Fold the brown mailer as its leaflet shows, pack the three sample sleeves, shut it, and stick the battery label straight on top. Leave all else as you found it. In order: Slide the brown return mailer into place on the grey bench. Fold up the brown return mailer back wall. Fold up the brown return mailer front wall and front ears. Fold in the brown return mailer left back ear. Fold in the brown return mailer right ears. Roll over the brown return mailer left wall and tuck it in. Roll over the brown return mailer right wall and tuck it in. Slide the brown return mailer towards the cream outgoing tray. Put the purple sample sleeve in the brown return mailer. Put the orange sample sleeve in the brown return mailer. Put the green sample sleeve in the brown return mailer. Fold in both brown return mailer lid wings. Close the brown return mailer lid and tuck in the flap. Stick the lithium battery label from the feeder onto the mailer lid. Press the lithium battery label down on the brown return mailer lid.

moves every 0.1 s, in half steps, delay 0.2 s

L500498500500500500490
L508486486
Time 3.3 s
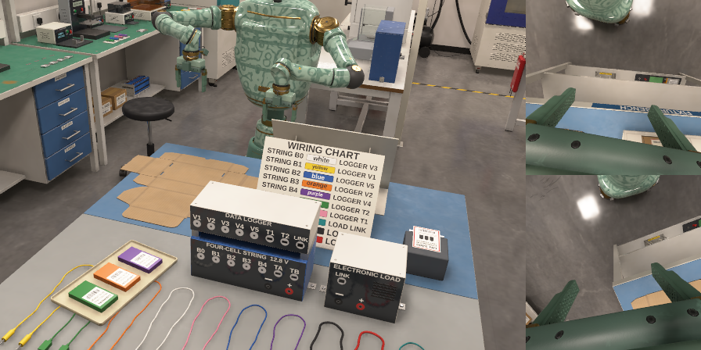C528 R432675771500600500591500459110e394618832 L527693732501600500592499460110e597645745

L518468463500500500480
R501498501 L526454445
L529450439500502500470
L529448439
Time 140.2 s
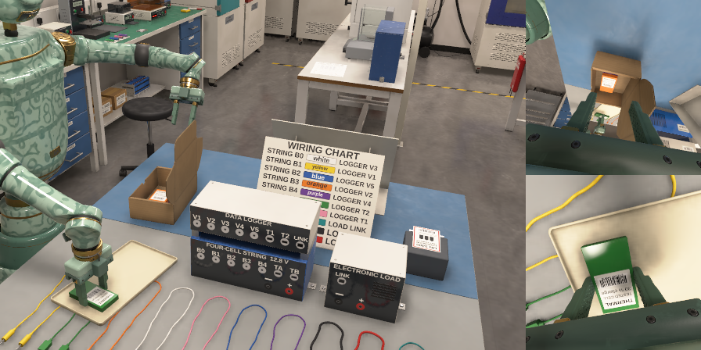C528 R404722498500600500547500588057e343636521 L438673667488582443598500480050e391634745

R503444530500486500500
R503452547500478500500
R509464563500470500500
R513474577501466501500
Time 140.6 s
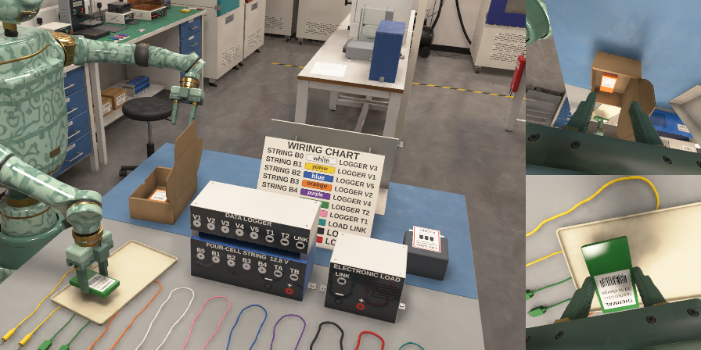C528 R406711506500600499536501593057e340629518 L438673667488582443598500480050e391634745

R513480583501462501500
R513484586500460500500e514484508
R513484586500460500500
R513482586501462501500
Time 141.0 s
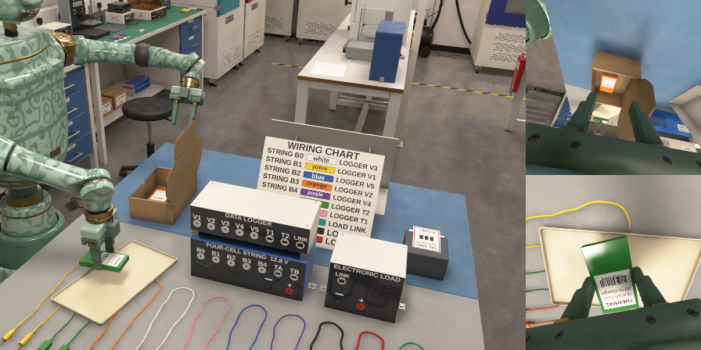C528 R409708521500600499512501599057e341626518 L438673667488582443598500480050e391634745

R513482583501462501500
R513484583500462500500
R513484586500460500500
R512482584500460500500
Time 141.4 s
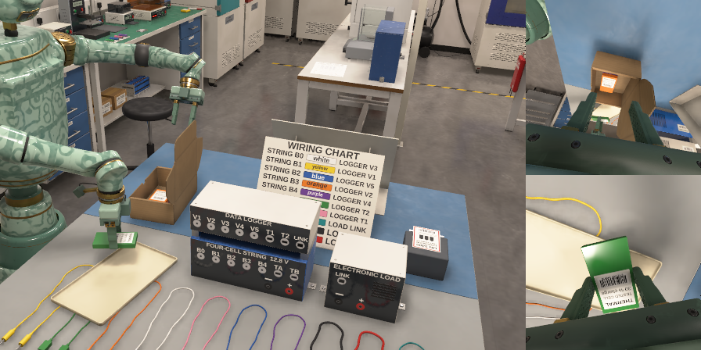C528 R412705539500600500483500599057e346624522 L438673667488582443598500480050e391634745

R512482584500462500500
R513482583501462499500e534490528
R514484584501460501500e537490534
R513484583500460500500e541496538
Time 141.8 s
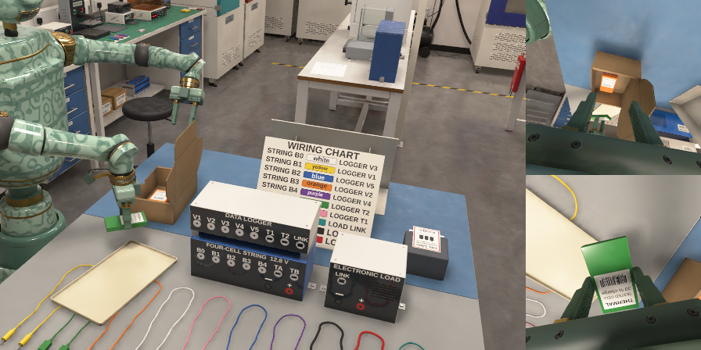C528 R415701559500600500452500588057e353623527 L438673667488582443598500480050e391634745

R513486586500462500500e535498538
R514486584501462499500e537498542
R513490583500462500500
R514496584500460500500
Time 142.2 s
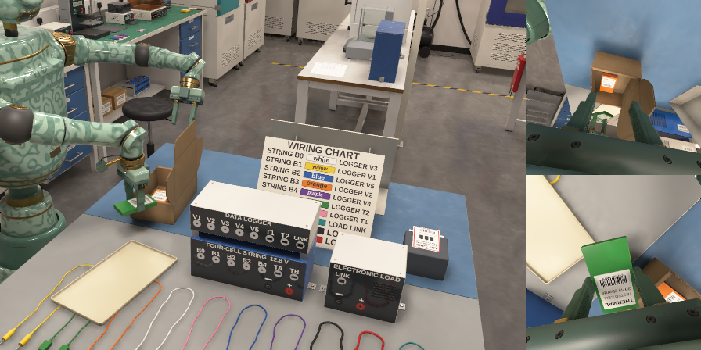C528 R418698575500600500431500573057e361622536 L438673667488582443598500480050e391634745

R516500586501460499500
R516502583501462499500
R516502583500462500500
R516502586500462500500
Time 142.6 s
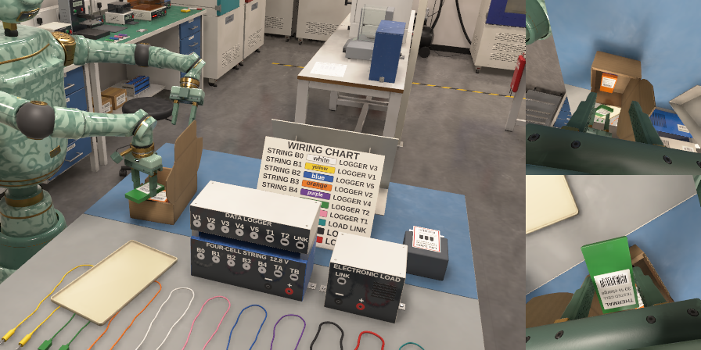C528 R422698595500600500412500547057e369624547 L438673667488582443598500480050e391634745

R516502586500460497500
R514502579500464497500
R509502549500478500500
R503498517501492499500
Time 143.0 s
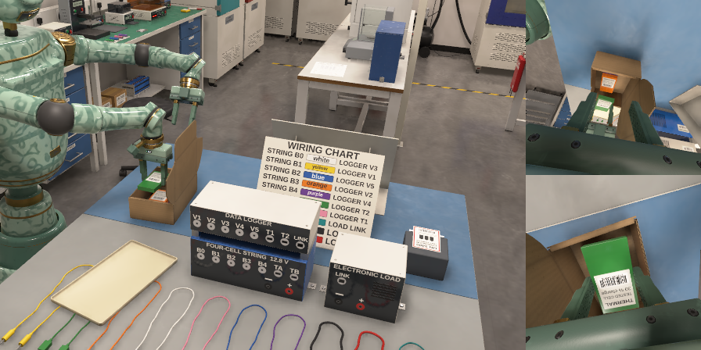C528 R425699612500600500402500521057e375628562 L438673667488582443598500480050e391634745

hold
hold
R500526500
R499554501
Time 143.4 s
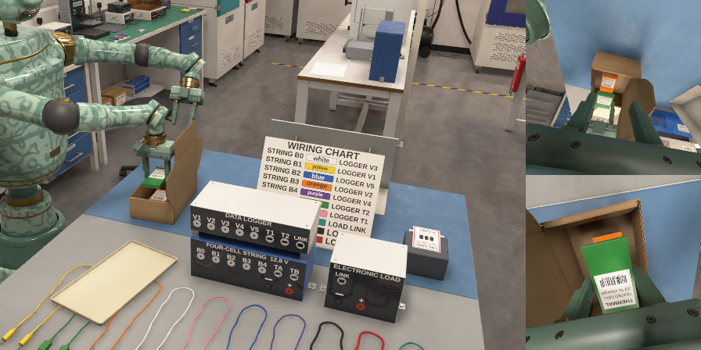C528 R426699613501600500402500520057e375628563 L438673666488582443598500480050e391634745

R499560501
R500550500500500500500
R499538499
R500530500
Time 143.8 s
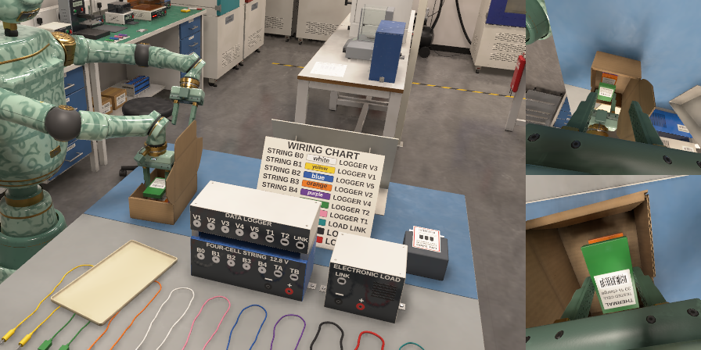C528 R426711613500600500402500520057e375635566 L438673667488582443598500480050e391634745

R500518500e502504504
R499504501500500500512
hold
hold
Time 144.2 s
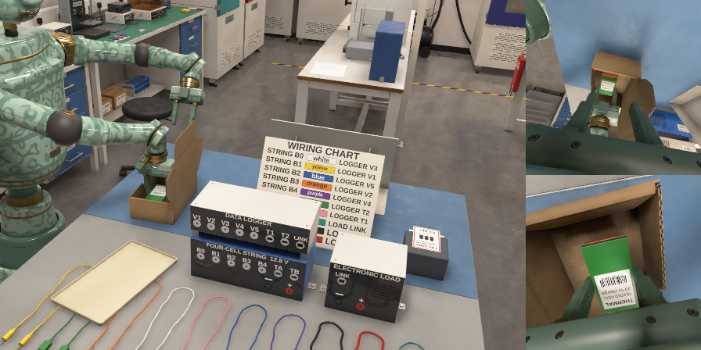C528 R426715613500600500402500520068e375637567 L438673667488582443598500480050e391634745

R499500499
R499494499
R497458494501500499500
R492420488506500497497
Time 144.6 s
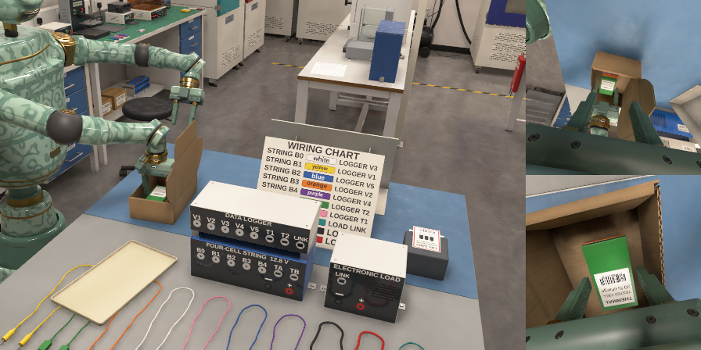C528 R426715613500600500402500520069e375637567 L438673667488582443598500480050e391634745

R482408472511500497500
R474416457518500498496
R470426442525500496500
R468434429531500496496
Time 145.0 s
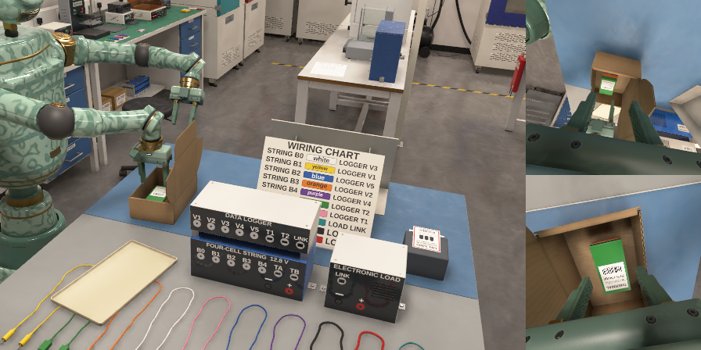C528 R423698608503600508402501520062e372628553 L438673667488582443598500480050e391634745

R472440419534500496500
R478444414534500496496
R490446411535500494500
R498448408535500494496
